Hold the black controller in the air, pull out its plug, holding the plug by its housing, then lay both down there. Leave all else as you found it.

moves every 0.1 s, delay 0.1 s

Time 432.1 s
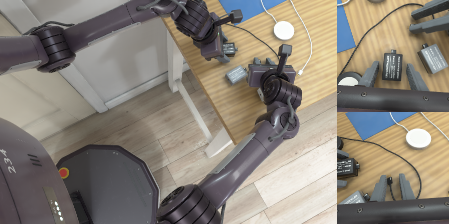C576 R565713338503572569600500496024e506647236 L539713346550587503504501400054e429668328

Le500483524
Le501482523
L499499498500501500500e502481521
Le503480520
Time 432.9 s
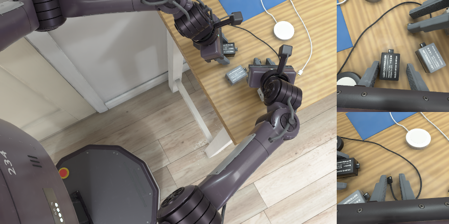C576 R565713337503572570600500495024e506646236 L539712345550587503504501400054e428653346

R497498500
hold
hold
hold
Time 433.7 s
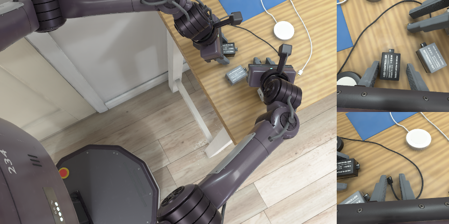C576 R564713338503572569600500496024e506647236 L539713345550587502504501400054e428657343

R498498497 Le504517479
L499499498500500500500e504517478
L499499499e505516478
Le506514477
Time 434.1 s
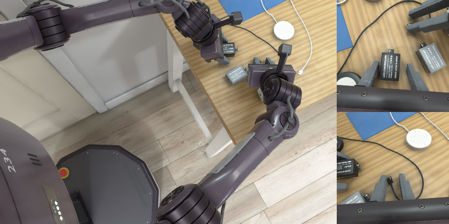C576 R564713338503572569600500496024e506647236 L539713345550587502503500400054e428663336

Le505509483
hold
hold
hold
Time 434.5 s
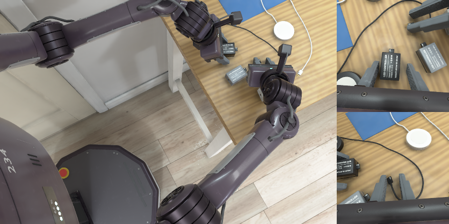C576 R564713338503572569600500496024e506646236 L539713345549587502503500400054e429667329

R498495498e503493501 L500496499
R498489497e503486501 L500490499e503490500
R499481497e503478501 L499482499e503482499
R498475497e502476501 L499476498e504478500
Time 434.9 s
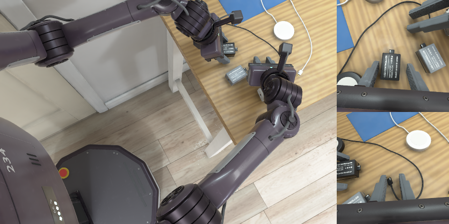C576 R565710338503572569600500496024e506642236 L539711345550587502503500400054e429663329

R497471497e500479500 L499472498e505478500
R498475497e501478500 L499474499e504478500
R498478497e503476501 L500477499e504478501
R498478498e503475501 L500479499e504478501
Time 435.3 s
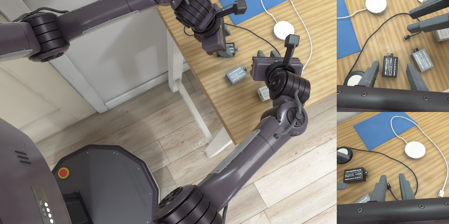C576 R564699338503572569600500496024e505635236 L539699345550587502503500400054e429654329

R499478497e503474502 L500480499e503478501
R498478497e503474502 L499479499e503478500
R498479498e504472502 L499481499e502478500
R498485498e506471503 L499486498e501480501
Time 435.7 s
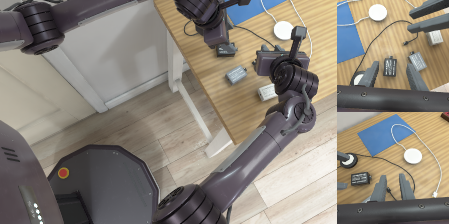C576 R564690338503572569600500496024e505625236 L539690345550587502503500400054e429645329

hold
hold
R499499497
hold
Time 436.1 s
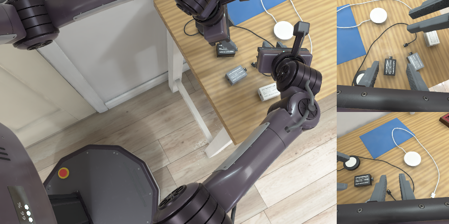C576 R564688338503572569600500496024e506621236 L539689345549587502503500400054e429642329

hold
hold
hold
hold
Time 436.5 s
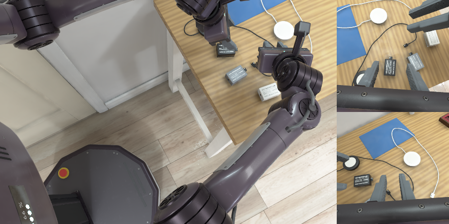C576 R564688338503572569600500496024e506621236 L539688345550587502503500400054e429642329

hold
hold
hold
hold
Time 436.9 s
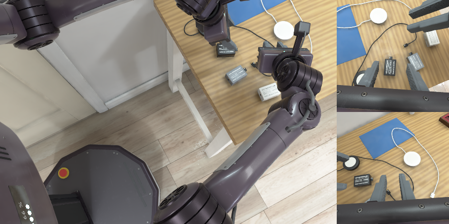C576 R564688338503572569600500496024e506621236 L539689345550587502503500400054e429642329

done
